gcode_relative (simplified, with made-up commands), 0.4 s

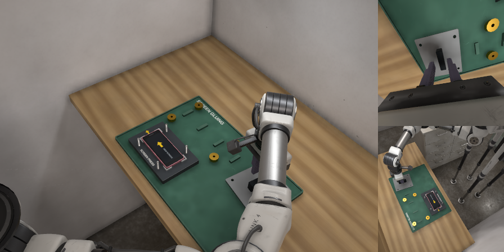R 789 80 59, 0 0 -100, -7 100 0, 30. Base. Camera 399 -345 819, 29 62 -73, 91 -41 1

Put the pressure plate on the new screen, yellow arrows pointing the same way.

G91 G1 X-0.2 Y0.8 Z-12.1
